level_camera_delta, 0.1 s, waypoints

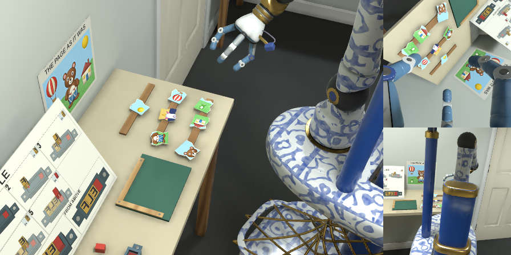R 144 921 1176, -62 73 -29, -76 -65 -2, 86, tips 0 -56 147, 42 24 147, -42 24 147. Camera 1164, 4 72 69, 100 -5 0

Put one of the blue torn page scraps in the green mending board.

R490508505519493503494t500505500i499499500m501499500
